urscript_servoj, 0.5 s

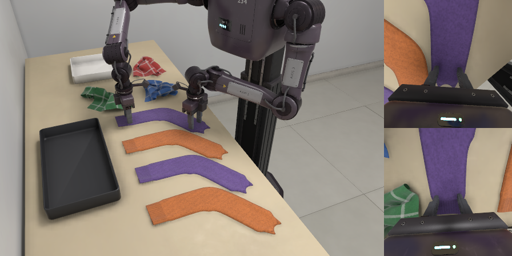R joints 78 59 -108 100 -63 -11 155, 423 -295 15, 0 0 -100, 42 91 0, 45. L joints 8 8 -73 105 46 -104 126, 261 -63 16, 0 0 -100, -99 -13 0, 45. Torso joints 772. Base. Camera 1064 683 803, -58 -55 -60, -69 72 0
servoj([1.3648, 1.0219, -1.8925, 1.7463, -1.0944, -0.1896, 2.6977]) # right
rq_move(151) # right
servoj([0.1437, 0.1371, -1.2821, 1.8391, 0.7969, -1.8194, 2.2001]) # left
rq_move(151) # left
set_torso([0.772])
set_base([0.000, 0.000, 0.0000])

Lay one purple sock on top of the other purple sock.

servoj([1.3589, 1.0200, -1.8941, 1.7381, -1.0873, -0.1896, 2.6914]) # right
servoj([0.1376, 0.1341, -1.2767, 1.8304, 0.7971, -1.8115, 2.1932]) # left
set_base([0.000, 0.000, -0.0001])
